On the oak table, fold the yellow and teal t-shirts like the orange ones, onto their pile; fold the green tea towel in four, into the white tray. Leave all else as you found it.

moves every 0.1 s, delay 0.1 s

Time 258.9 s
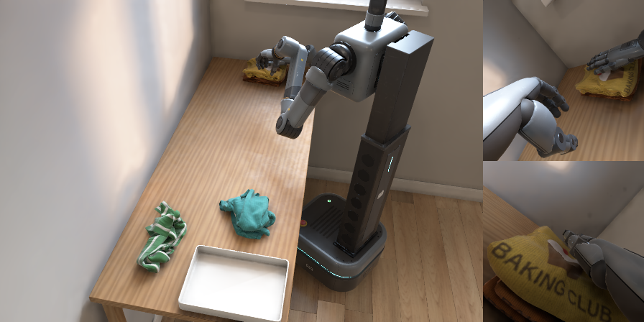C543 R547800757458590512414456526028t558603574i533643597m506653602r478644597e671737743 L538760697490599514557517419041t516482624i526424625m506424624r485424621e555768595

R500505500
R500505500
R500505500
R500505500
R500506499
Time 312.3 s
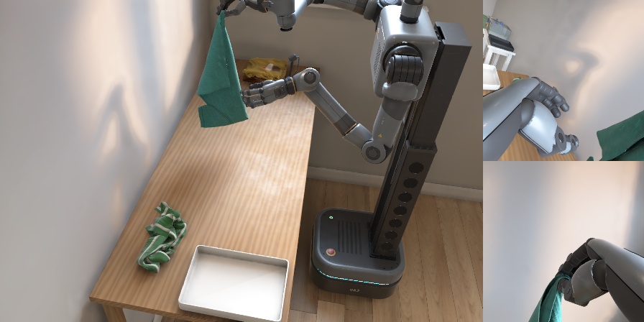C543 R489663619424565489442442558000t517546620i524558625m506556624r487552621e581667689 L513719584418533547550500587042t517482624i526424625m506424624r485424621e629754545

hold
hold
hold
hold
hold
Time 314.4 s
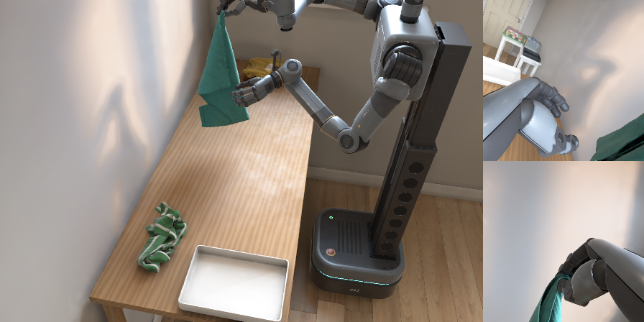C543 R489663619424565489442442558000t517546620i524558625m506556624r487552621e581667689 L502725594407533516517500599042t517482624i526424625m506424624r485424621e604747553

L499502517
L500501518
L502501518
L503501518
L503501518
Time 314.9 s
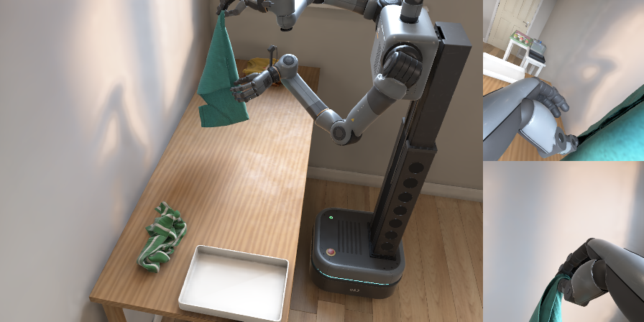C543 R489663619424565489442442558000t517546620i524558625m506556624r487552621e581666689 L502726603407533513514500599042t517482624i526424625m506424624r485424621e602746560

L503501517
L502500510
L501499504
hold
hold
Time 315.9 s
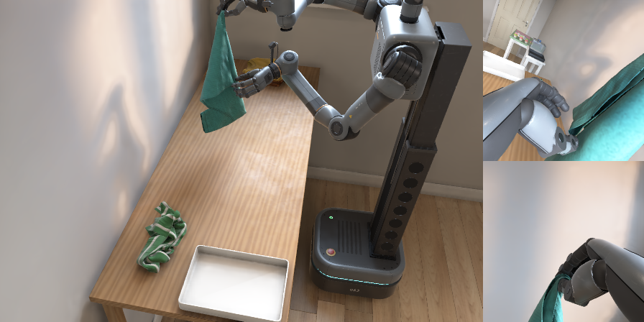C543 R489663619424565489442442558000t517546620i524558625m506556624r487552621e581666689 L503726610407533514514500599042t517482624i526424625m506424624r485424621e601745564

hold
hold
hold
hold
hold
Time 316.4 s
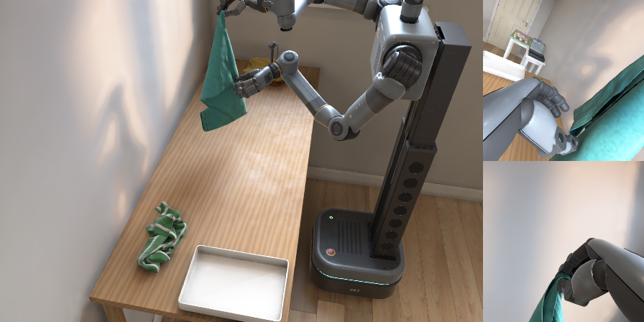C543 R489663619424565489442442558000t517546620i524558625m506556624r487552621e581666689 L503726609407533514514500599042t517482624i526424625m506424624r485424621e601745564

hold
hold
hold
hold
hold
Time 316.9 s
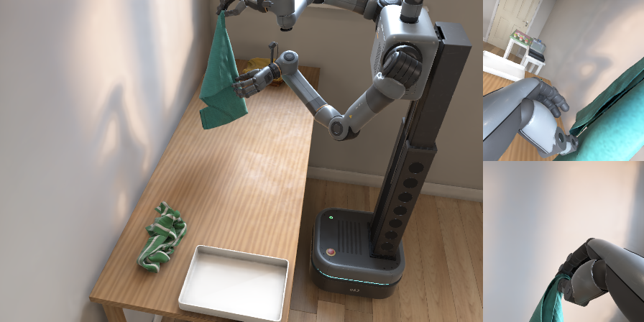C543 R489663619424565489442442558000t517546620i524558625m506556624r487552621e581666689 L503726609407533514514500599042t517482624i526424625m506424624r485424621e601745564

hold
hold
hold
hold
hold
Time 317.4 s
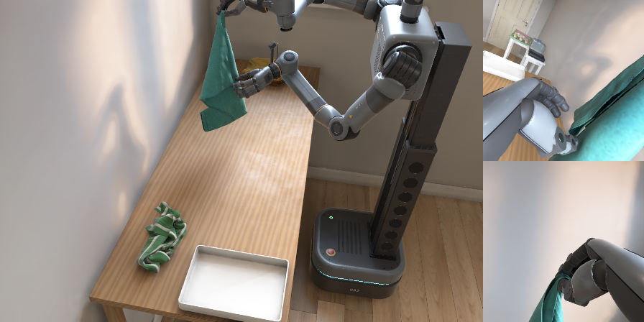C543 R489663619424565489442442558000t517546620i524558625m506556624r487552621e581666689 L503726609407533514514500599042t517482624i526424625m506424624r485424621e601745564

hold
hold
hold
hold
hold
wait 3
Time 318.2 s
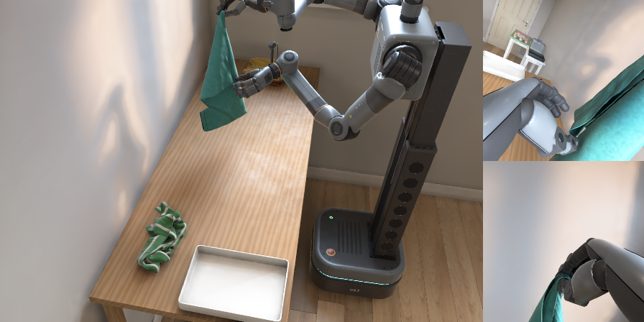C543 R489663619424565489442442558000t517546620i524558625m506556624r487552621e581666689 L503726609407533514514500599042t517482624i526424625m506424624r485424621e601745564

hold
hold
hold
hold
hold
L498499504t500501500i500499500m500499500
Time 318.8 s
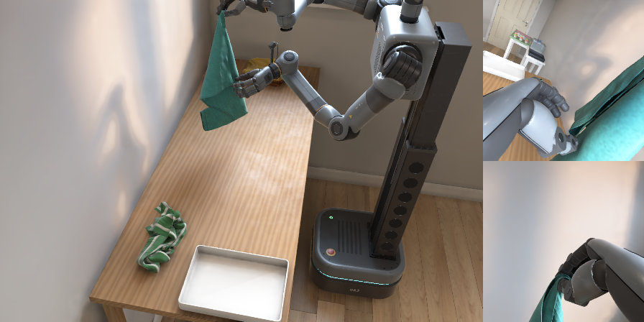C543 R489663619424565489442442558000t517546620i524558625m506556624r487552621e581666689 L503726609407533514514500599042t517482624i526424625m506424624r485424621e601745564

L496498507
L495499507
L494499505
L492499503
L492500502
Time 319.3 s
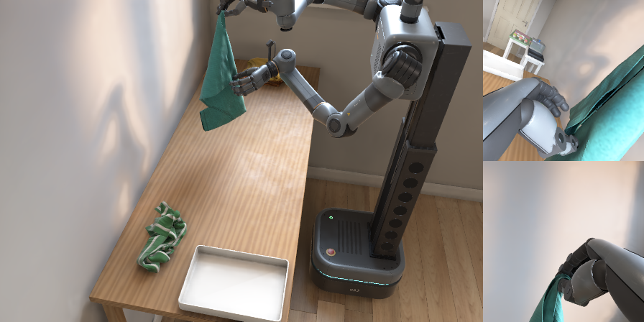C543 R489663619424565489442442558000t517546620i524558625m506556624r487552621e581666689 L500726612407533514514500599043t517483624i526424625m506423624r485424621e599744567

L495500501
L498499501
hold
hold
hold
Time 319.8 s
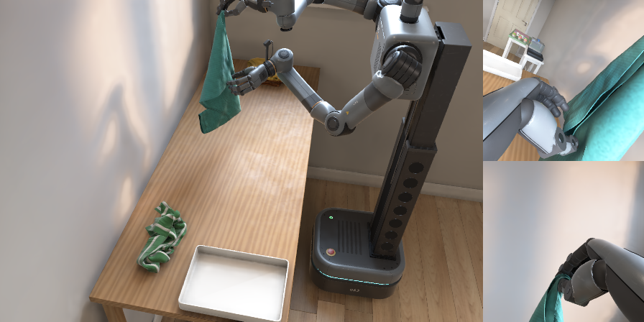C543 R489663619424565489442442558000t517546620i524558625m506556624r487552621e581666689 L498726613407533514514500599043t517483624i526424625m506423624r485424621e598743568

hold
hold
hold
hold
hold
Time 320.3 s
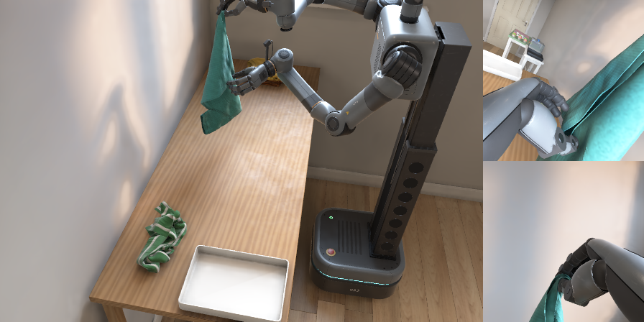C543 R489663619424565489442442558000t517546620i524558625m506556624r487552621e581666689 L498726613407533514514500599043t517483624i526424625m506423624r485424621e598743568

hold
hold
hold
hold
hold
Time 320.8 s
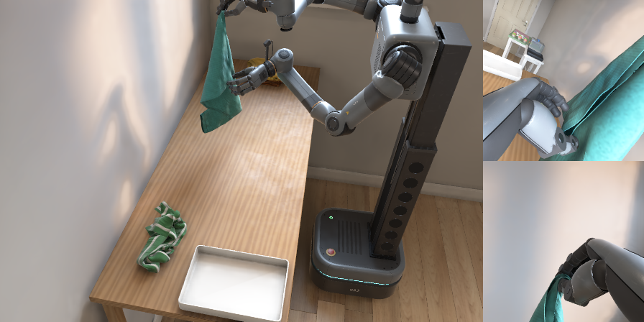C543 R489663619424565489442442558000t517546620i524558625m506556624r487552621e581666689 L498726613407533514514500599043t517483624i526424625m506423624r485424621e598743568

hold
hold
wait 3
L497500500
L494501501499500500500t500499500i500501500r500501500
L492501501m500501500
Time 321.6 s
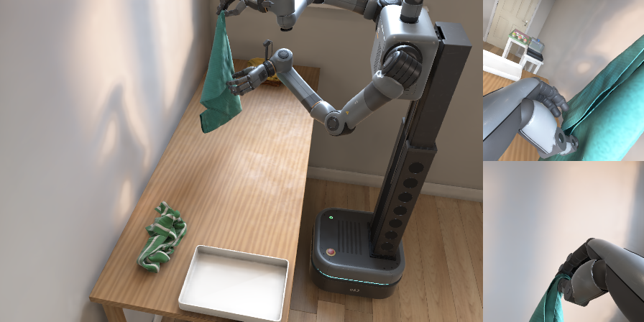C543 R489663619424565489442442558000t517546620i524558625m506556624r487552621e581666689 L497726613407533514514500599043t517483624i526424625m506423624r485424621e597743568

L493500501
L496500501
L499500500
hold
hold
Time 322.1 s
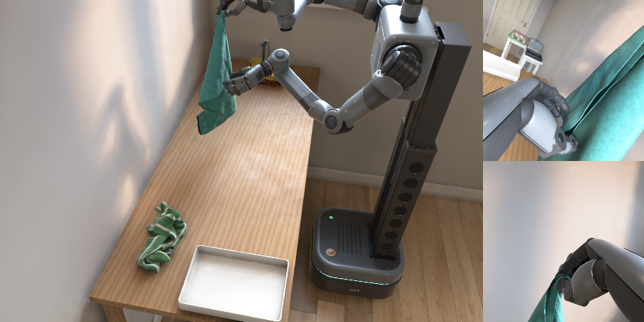C543 R489663619424565489442442558000t517546620i524558625m506556624r487552621e581667689 L494726613407533513514501599042t517482624i526424625m506424624r485424621e596742569

hold
hold
hold
Lt500497500i500503500m500503500r500502500
Lt500493499i500505499m500501500r501506500
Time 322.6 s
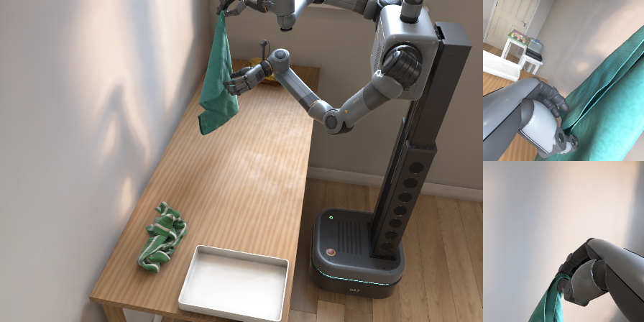C543 R489663619425565489442442558000t517546620i524558625m506556624r487552621e581666689 L495726613407533513514501599042t517482624i526425625m506424624r485424621e596742569

Lt501483497i499510498m500504499
Lt501478495i499512498m500506499r500505500
Lt502478493i499512497m500508498r500504500
Lt501486496i499509498m500507499r500505500
Li500506499m500506500r500505500
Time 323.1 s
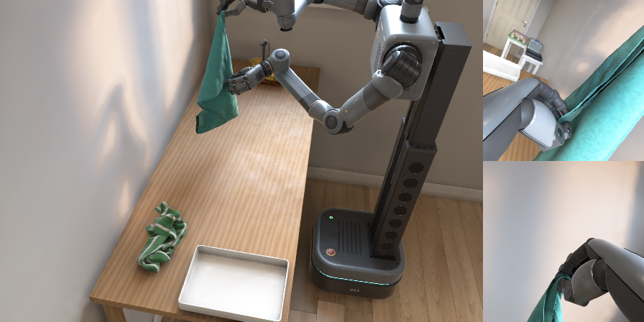C543 R489663619424565489442442558000t517546620i524558625m506556624r487552621e581666689 L495726613407533513514501599003t519456618i525441622m506434623r486433621e596742569

Lt500499501r500505500
Lt500495499i499507499m500505500r500505500
Lr500504500
Lt501490496i499510497m500505499r500504500
Lt501490496m500504499r500504500
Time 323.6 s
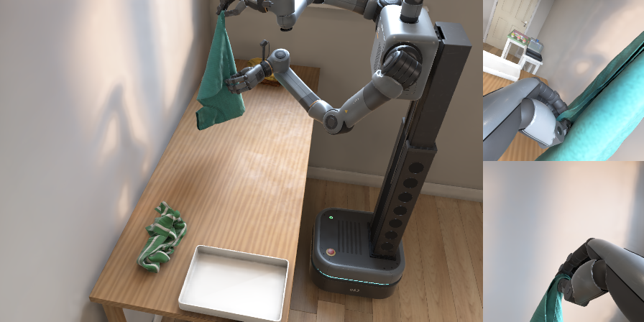C543 R489663619424565489442442558000t517546620i524558625m506556624r487552621e581666689 L495726613407533513514501599000t518456619i525442623m506440623r486440621e596742569

Lt502484493i499513495m500506498
Lt503480491i499516494m500506498r500502499
Lt503480490i499517493m500506498r500502499
Lt503479489i498518493m500506498r500502500
Li498519492m500507498r500502500
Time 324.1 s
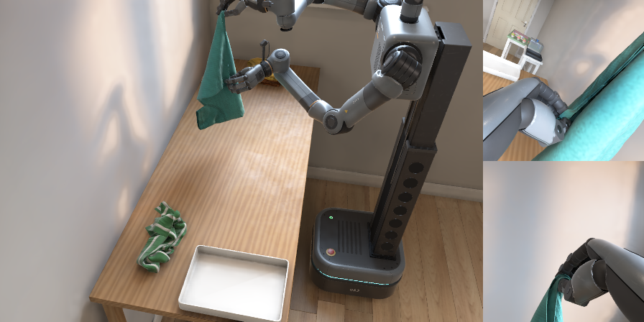C543 R489663619424565489442442558000t517546620i524558625m506556624r487552621e581666689 L495726613407533513514501599000t518455619i525441624m506443622r487444621e596742569

Lt503479489r500502500
Lt503478489i498520492r500502500
Lt503478488m500506497
Lt503477488m500507497r500502500
Li498521491
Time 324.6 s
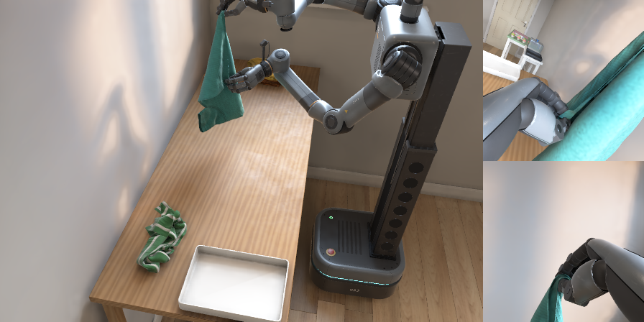C543 R489663619424565489442442558000t517546620i524558625m506556624r487552621e581666689 L495726613407533513514501599000t518454620i525442624m506444623r487446621e596742569

hold
Lm500507497
Lt503476487
Lm500508497
Lr500501500
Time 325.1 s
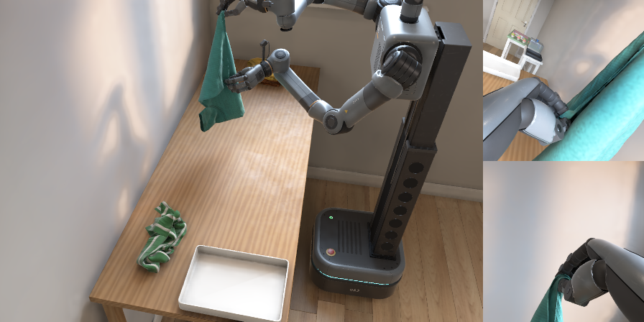C543 R489663619424565489442442558000t517546620i524558625m506556624r487552621e581666689 L495726613407533513514501599000t518454620i525442625m506445623r487448621e596742569

hold
Li498522491
hold
hold
Lt503475486i498522490m500508496r500501500
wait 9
R505500506502499499500 L503498493495504499500e500503486
R511500511504498498500 L505495486490508498500e501506473
R513499513504497497500e509495518 L507493484488510497500e500504468
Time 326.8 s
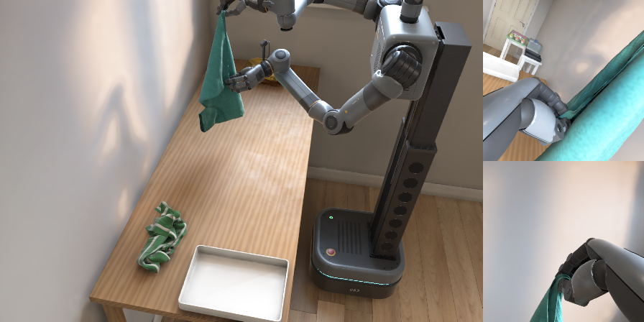C543 R489663620425565489441442557000t517546620i524558625m506556624r487552621e581666690 L495726612407534514517503599000t518455620i524442625m506446623r487450621e596742566

R514499513504497497500e509494518 L507493484488510497500e501502469
R513500514504498497500 L507492486488510497500e502501471
R512501514505498497500 L506492487488509497500
R512501514505497497500 L506490487488509497500
R512501514504497497500 L506489487488510498500
